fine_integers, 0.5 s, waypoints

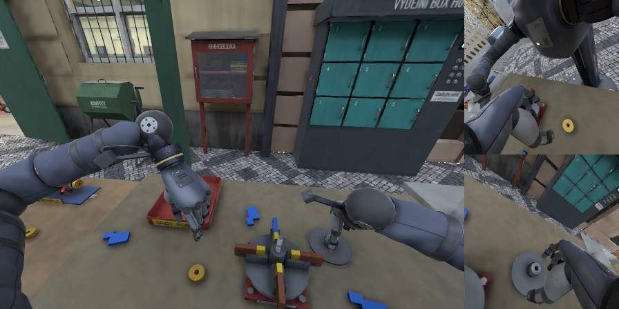R 551 -119 904, 0 -1 -100, 99 -11 0, 49, tips 15 2 124, 15 90 125, 6 44 75, -10 40 66, -22 40 59. L 356 214 1014, 0 1 -100, 41 91 1, 35, tips 15 -12 124, 15 -81 125, 6 -43 74, -10 -40 66, -22 -39 59. Base. Camera 136 31 1342, 82 30 -48, 34 -94 0
55108,-11933,90447,23408,20859,-56,4926,1502,237,12443,1523,8970,12504,614,4355,7463,-978,4037,6580,-2162,3951,5916,35598,21427,101423,-6661,-30670,-92,3497,1519,-1236,12424,1502,-8125,12526,624,-4341,7429,-1011,-4042,6594,-2155,-3947,5907,0,0,0

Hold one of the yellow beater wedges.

52109,-9250,94181,22441,21863,-26,1866,1493,2291,12444,1521,6681,12511,596,4299,7485,-984,4028,6503,-2140,3954,5923,35575,21433,101362,-6662,-30671,-91,3512,1533,-1211,12424,1502,-8089,12523,626,-4343,7441,-1044,-4044,6574,-2130,-3949,5920,-14,0,7
